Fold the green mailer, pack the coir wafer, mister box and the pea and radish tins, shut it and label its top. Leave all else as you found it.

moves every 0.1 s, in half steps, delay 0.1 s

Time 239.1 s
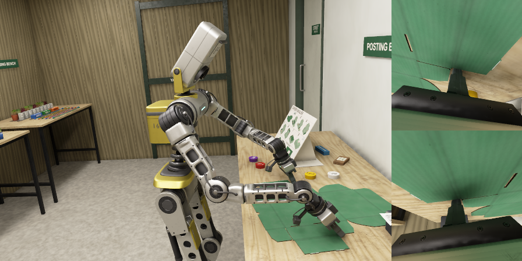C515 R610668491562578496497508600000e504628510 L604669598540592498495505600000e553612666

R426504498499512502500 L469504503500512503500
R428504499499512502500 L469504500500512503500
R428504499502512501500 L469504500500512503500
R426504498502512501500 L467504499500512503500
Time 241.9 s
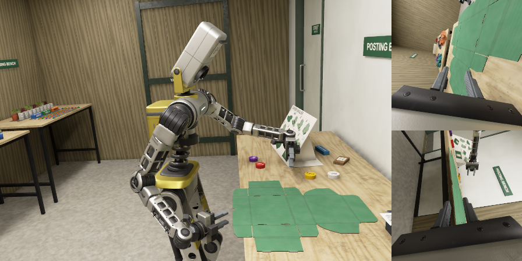C515 R518668535578501562500400501029e435628545 L603641602479531407504595531039e548610678

R502504504
hold
hold
R528500523e506504505 L500500497
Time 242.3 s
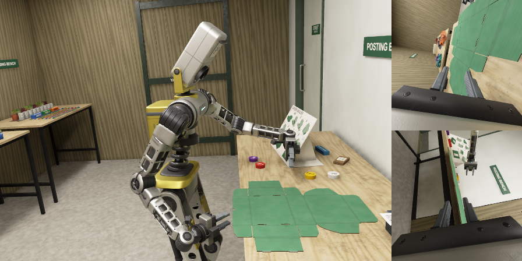C515 R519669536579500562499400500029e435628545 L603642602479531407504595531039e548610678

R553500542e509506502
R549500538e510506501 L500500497
R528500523
R512500510
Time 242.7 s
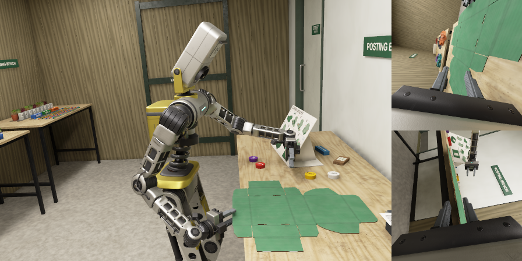C515 R527669543578500562500400500029e437629545 L603642601479531407504595531039e548610677

hold
hold
R500500500500500500471
hold
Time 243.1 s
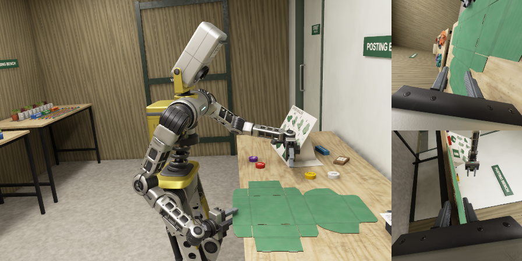C515 R528669544579500562500400500029e438629545 L602641601479531407504595531039e548610677

hold
hold
R500500500502500501500 L500502500500500500506
R500492500505500504500 L500514494503500500500
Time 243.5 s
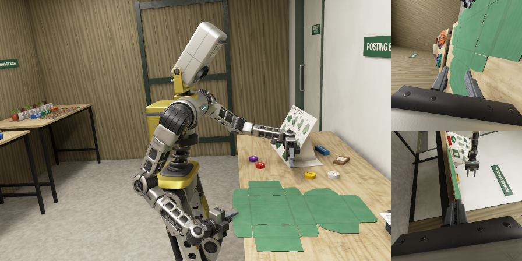C515 R529669544578500562499400500003e438629545 L602641601479531407504595531040e548610677

R500484500512500507500 L497524487508500499505
R498478499518500507500 L497518482514500499500
R500474497520500507500 L497506482517500499505
R500476497520498507500 L499512489514500499500
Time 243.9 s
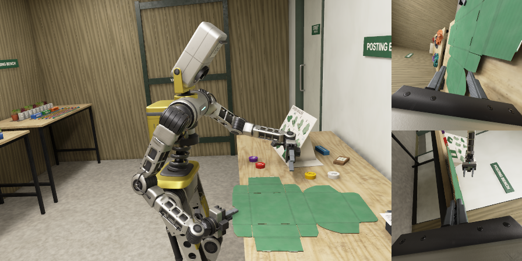C515 R528666543578498562504400491003e436628545 L602645598479537410504593537055e549610677

R500480497518498507500 L499528489511500499500
R501488498510500506500 L495546472503500500500
R500496500 L489554454494500500500
L486544449492500501500
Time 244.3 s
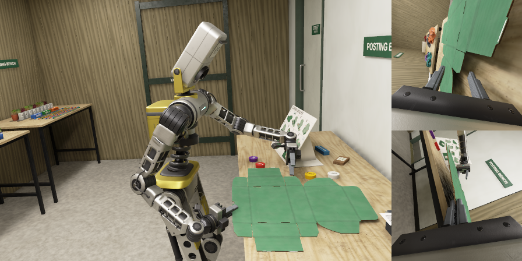C515 R529662543578495562508402482003e435628545 L601652593479542412505591542055e549613671

L490520455490500499465
L497496476490500499500
R500500500503500500500 L500482494492500501500
L500484503
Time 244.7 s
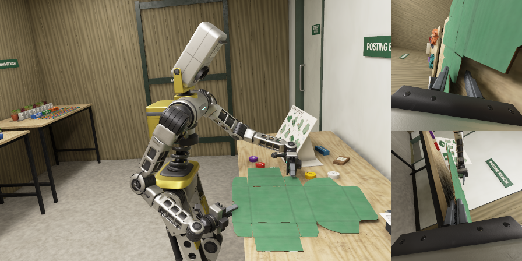C515 R528662543578495562508402482003e435628545 L599655586479536409505593535020e549616667

hold
hold
L500500500499500502480
hold
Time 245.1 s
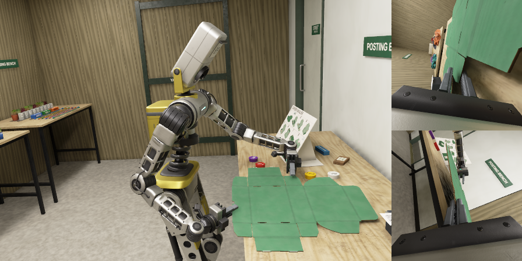C515 R528662543578495562508402482003e435628545 L599654586479534409504594534015e549616668

hold
hold
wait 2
R501496498505498512500 L497488497495504472500
R503492497506496524500 L493476496489510444500
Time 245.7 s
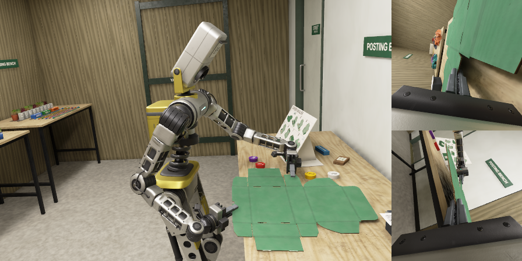C515 R528662543578496562509402482003e435627545 L599653586479533408506594533002e548616668

R503490497505494528500 L490476497486514433500
R503490497505496528500 L490484497483516433500
R504492498504496529500 L490492499477522434500e484510500
R504492498504494529500 L490494499477526434500
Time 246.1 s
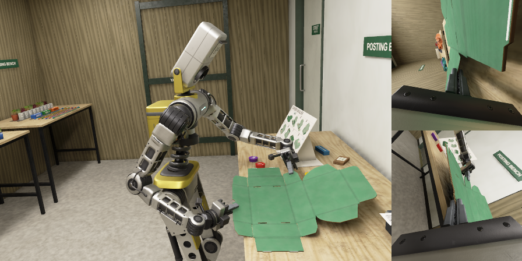C515 R529660542576509565529406480003e431625541 L597649586485530406551584519002e543618671

R505492497505494528500 L488494498479528435500
R505492497505494528500 L487494497482532435500
L486494498483534433500
R503500500504498508500 L487490497484534435500
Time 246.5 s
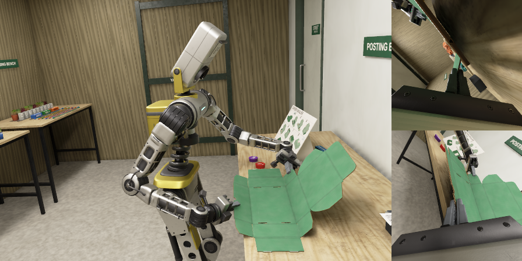C515 R530658542570521568546414479004e429624535 L595648586478523405585552493002e543620667

L486492498489534436500
L484492497492532435500
L480494499493530434500
L477494499496526434500e497494519
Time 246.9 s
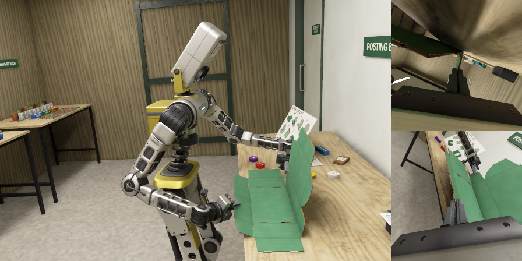C515 R530658542570522568547414479004e429624534 L592646585469526409595506469002e545620666

L474496499496522434500e486498530
L473500501496518434500e476502532
L472504502494514432500e467506533
L475504502493514437500
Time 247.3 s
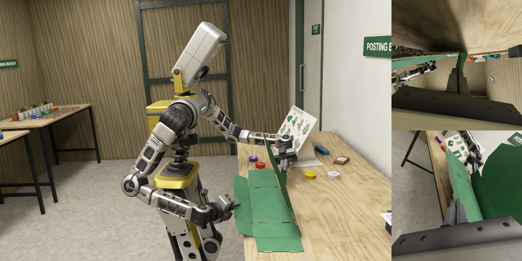C515 R530658542570522568547414479004e430624534 L587645586473538412581460457002e540620673

L483502501495510462500
L494500500496504492500
L504498498496492523500
L510498498494482547500
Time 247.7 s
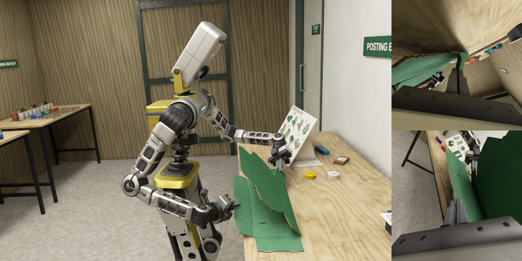C515 R530658542570522568547415479004e430624534 L585646586478541411569443456002e537621675

L511498499492472559500
R501502498502500504500 L507500501492464559500
R503500500500498516500 L504506501492456559500
R507496501500496528500 L503512503492450559500
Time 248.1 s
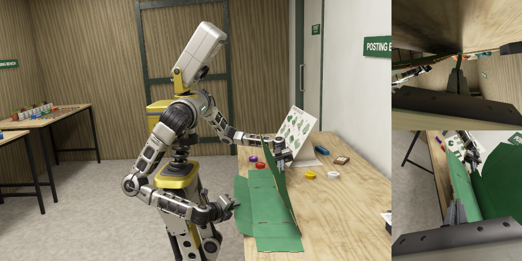C515 R530658542569523569549415479004e430624533 L587646586485529405594475478002e532623675

R512498502496494536500 L500520503495448559500e446510527
R512500505493494536500 L499526504496446557500e449504530
R512502505492496535500 L500528503501444558500
R513502506490498534500 L500528500505446556500
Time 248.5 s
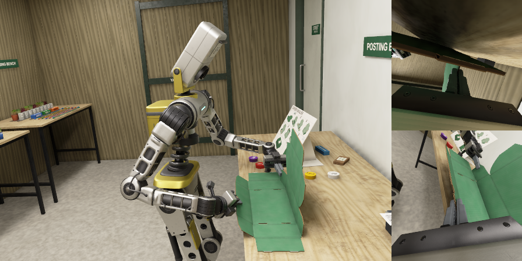C515 R532657542559541569568428485003e432625523 L587651587513526404597516518002e521624682

R510502503492498528500 L501520496508458546500e515466538
R509502502495500522500 L501510496510470535500e534462534
R506502502497500519500 L502502494511476530500e524480515
R506502502499500517500 L501502493511476527500e496512489
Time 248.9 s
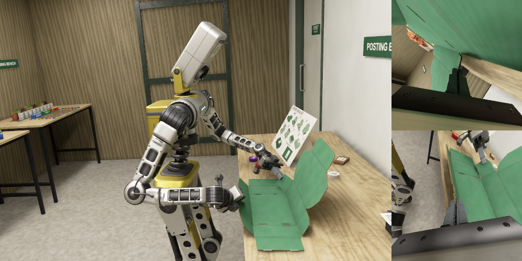C515 R534657543550555567580441489003e436627518 L588655586531540414579540547002e525619688

R507500501499500520500 L493500489508480522538
R512496502500500528500 L481494482
R513496500499500526500 L472484471
R506500500501500514500 L467480465
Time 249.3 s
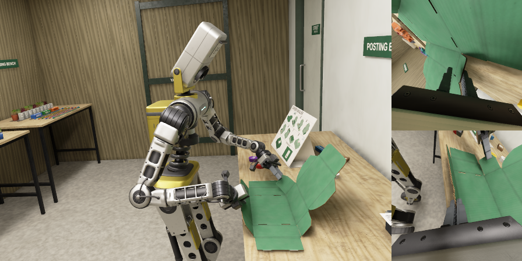C515 R536656543540562567588455489003e444629513 L585654583535548420568546557040e521623684

L468480457
L475484453
L485490446
L494498442
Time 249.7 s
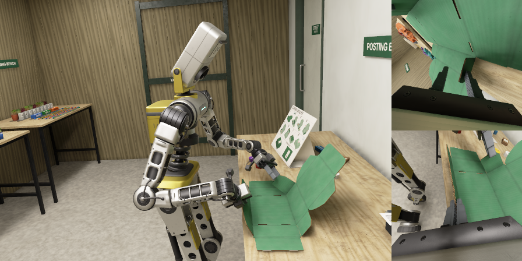C515 R536657543538563567590457489003e444629513 L579650574535548419568547557040e518629676

L502508444
L511516447
L512516461
L508508481
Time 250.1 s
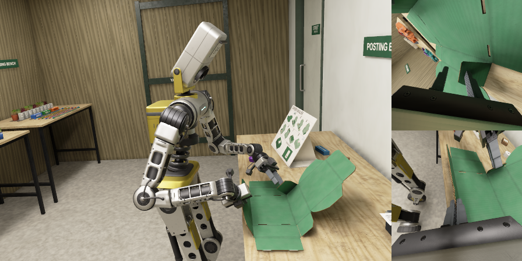C515 R536657543538563567590457489003e444629513 L580652562535548419568547557040e520633665

hold
hold
hold
L500500500
L501498508500500500491
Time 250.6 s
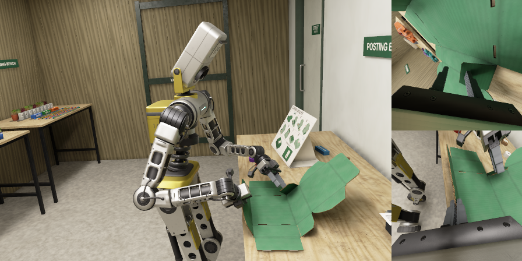C515 R536657543538563567590457489003e444629513 L580652561535548419568547557040e520633664

L505496546
L511492590500500500489
L510490610e496450601
L502490606500504503493e497440600
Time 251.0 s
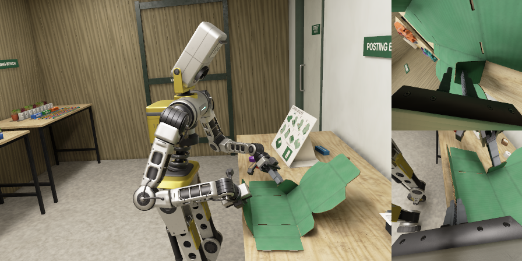C515 R536657543538563567590457489003e444629513 L582651574535548419568547557022e520626679

L478494586504514508500
L452498564507524514495
L436502545510530516500
L431504536510530516497
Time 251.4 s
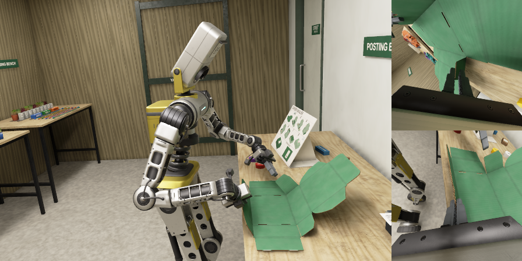C515 R536657543538563567590457489003e444629513 L576650592521553418571550550010e522612696

L430504533508530515500
L429504532509530518495
L419508531509528518500
L407516529507526514500
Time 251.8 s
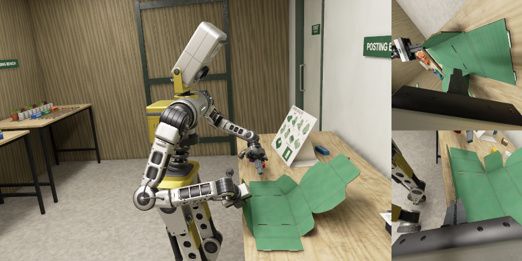C515 R536657543538563567590457489003e444629513 L561651599497560420574555538000e522604702

L401530519504516508500
L406542500502506504500
L436552462
L474552434
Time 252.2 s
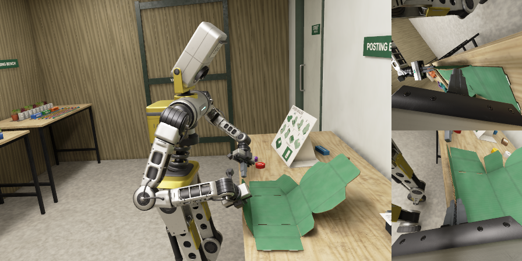C515 R536657543538563567590457489003e444629513 L540658601486561422575558532000e516605703

L519524453
L550490487
L563472493
L561470478
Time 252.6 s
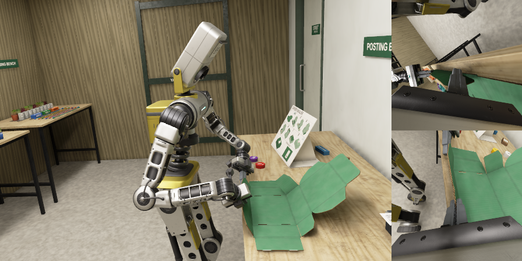C515 R537656543538563567590457489003e444629513 L545661593486561422575558532000e520612697

L552474457
L539480444
L520488433
L504494430
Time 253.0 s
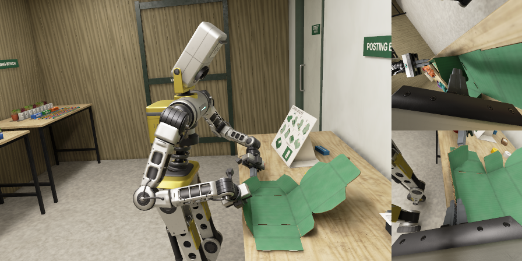C515 R537656543539563567590457489003e444629513 L555656583485561422575558532000e527618687

L486502433
L475508443
L480508465
L492500494
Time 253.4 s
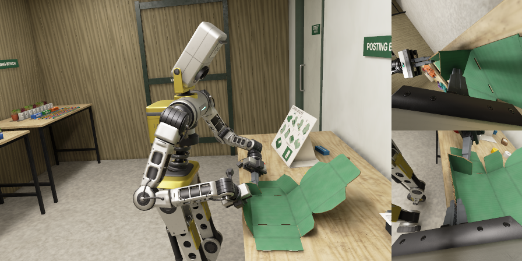C515 R536657542539563567590457489003e444629513 L552657570486561422575558532000e529624678

L501488543
L503478583
L505474603
R502498501500500503500 L506474605501500498500
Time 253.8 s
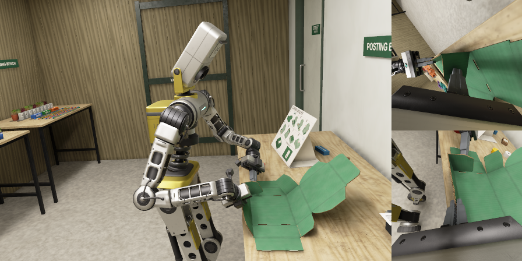C515 R536657543538563567590457489003e444629513 L552654581486561422575558532000e526616691

R503490500501500508500e514506499 L513478605504494495500
R507480498501500514500 L519484605507488495500
R514468499502500523500 L526490606512482492500
R520458498504500529500 L532496605515478489500
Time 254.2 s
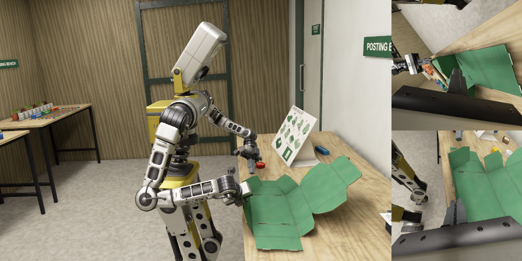C515 R537653543534565568592464488003e450631511 L556649604493565424574554539000e521596707

R523454498504498532500 L533504604515476489500
R523456498504498532500 L531518594515476489500
R520464498502500525500 L519554558511484493500
R516476500501500517500e549494476 L507584514
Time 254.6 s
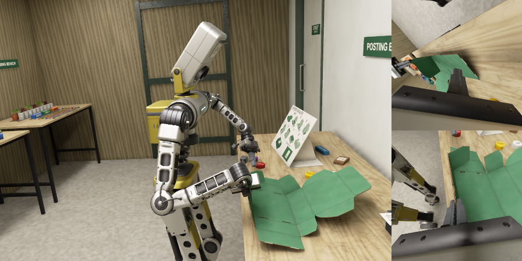C515 R542644542519569570598485488003e466632504 L562652625511572432570543557000e519578714

R508490499501500511500e525492482 L497576463
L493544431
R497506500498500499500 L500498432
R493510502500500494500e478494492 L514466449498502499525
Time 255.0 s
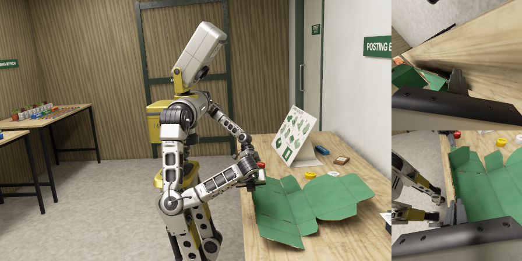C515 R544641542514570570599491488003e469631501 L562665616512573432569543558000e517597707

R488518508500500487500e459494497 L544464464490516497500
R485528511504502480500e442500514 L570482473481530495500
R481530510503498481500e442502519 L579490483478532492500
R485520506499494492500 L550492490484520494500
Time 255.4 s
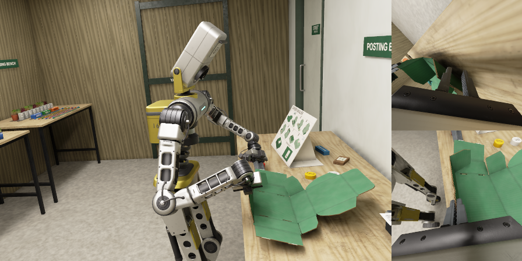C515 R541646542525568569597479485005e457630503 L573659610504567425578545544025e524605701

hold
hold
hold
R485526503496494486500 L532494490489508491517
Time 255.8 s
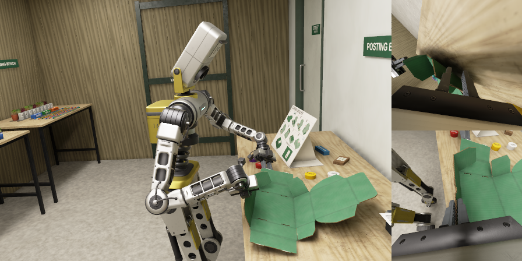C515 R541647542527567569596476485007e456630504 L576659609500563422581545537025e525606699

R476548503493494474500 L561490481479516485535
R478548505495496475500 L573488478474520484500
R486536504496496483500 L567488476476522485526
R492520501496496492500 L549490463480526496500
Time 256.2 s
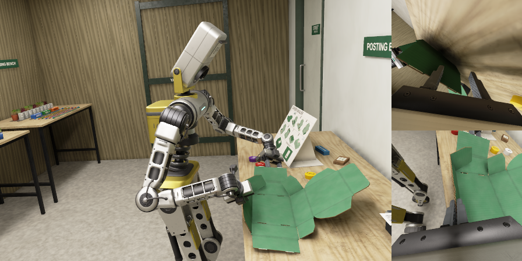C515 R537655542538563567591460486004e444628510 L588657605496551414589541520074e532615688

L530492449488530508524
R497504500 L519494443491532514500
L515494439493532515500
L509492421493524515500
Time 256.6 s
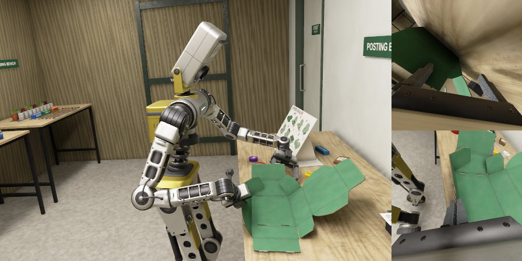C515 R537656542540562567589457487003e443628510 L595655595473541413588547495107e547616669

L502486405491514514500
L494476411483506496500
R500500500496496505500 L491468433472498477492
R504498501498496514500 L480472465481496473500
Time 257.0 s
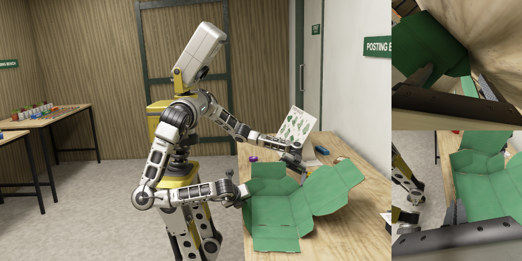C515 R537657542540562567590457487003e443628510 L594651577463531412586547480107e550618656

R509496502501494527500 L470480486492498478492
R513496503503494531500 L465484494498500480500
R514496502503494531500 L463486495500500482496e473508538
R513498503503492531500 L460490495500496487500e471508541
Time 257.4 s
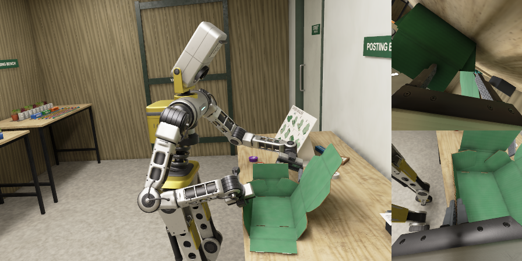C515 R539656542529567568595474485005e453630506 L589646574470531410593531480088e544621664

R513498503501492533500 L457496495501492493496
R515500504503494534500 L455498494502490494500
R513500503503494531500 L458496494504486493500
R507502504502494520500 L469500487504474485500
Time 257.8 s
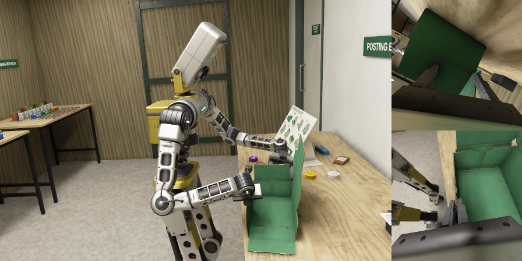C515 R542655541513569571599496485006e465631502 L581645574480534408596525488085e536623672

L480506480505466475500
L485506480503472474500
R501502508499494502500 L489510485501484477503
L492512488500488479500
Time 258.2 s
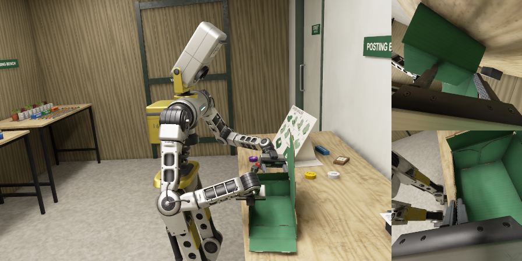C515 R542655541510570571599501485005e466631502 L578646572506538408599510510085e528624678

L492512488502488478506
L491510495507478485500
L492508504512468495503
L494506510514460499500e419538469
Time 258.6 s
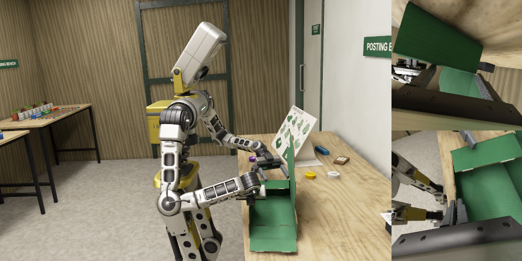C515 R543655541510570571599501485005e467631502 L577647571523539411597501525096e521627678

R499502504 L495504512516458500494e401548443
L493508512524456509500
L488510514529454522494
L486512517531452529500
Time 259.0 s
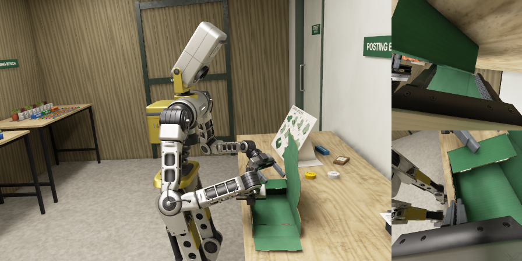C515 R542655542508570571599501488003e467631502 L575648573546553428584501554085e502636662

L486512517531454529500
L491508511521470518500e497508448
Le520500501
L500506503503498500488e531496529
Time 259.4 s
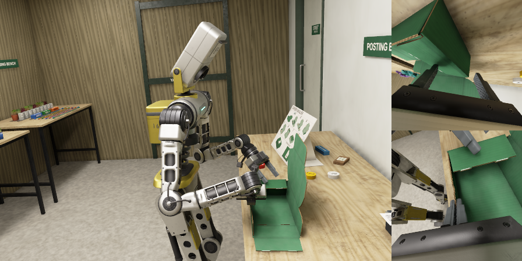C515 R542655542508570571599501488003e467631502 L573649575552571452566503575085e500638651

L496510499504490508500e523500504
L490516499508480522488
L487518497510472529500e514504449
L485522496511470530489e531500460
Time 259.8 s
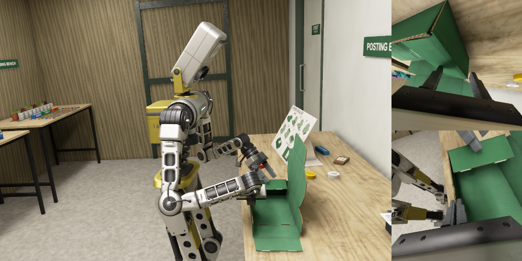C515 R542655542508570571599501488003e468631502 L571650575549577459558507581061e503639646

L485522496511470530500e534498463
L486522498511470530494e537496466
L487522500512472523500e536496478
L493526502512476513495e533494491
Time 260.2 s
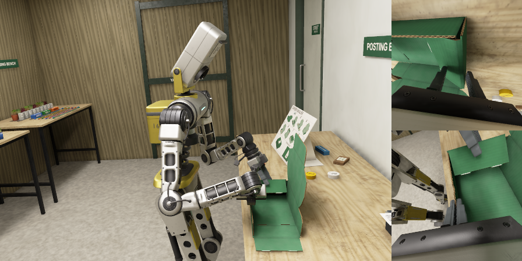C515 R542655542508570571599501488003e468631502 L568653574539588474536511593045e510638639

L496528502512478507500e519496493
L497530503512480505494e513496490
L496530502512480505500e518496491
L496530502512480505503e515496489
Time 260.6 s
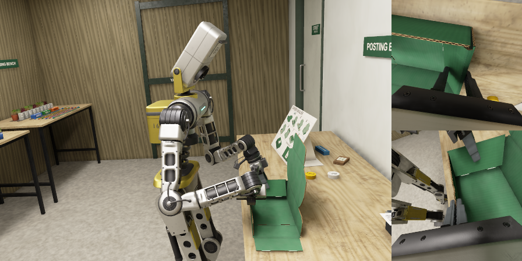C515 R542655542508570571599501488003e468631502 L567658574538592488520505598035e514637637

L499528507509486505500e505498494
L500526513505494504504e499502504
L501526514502498504500
L503524515502500504460
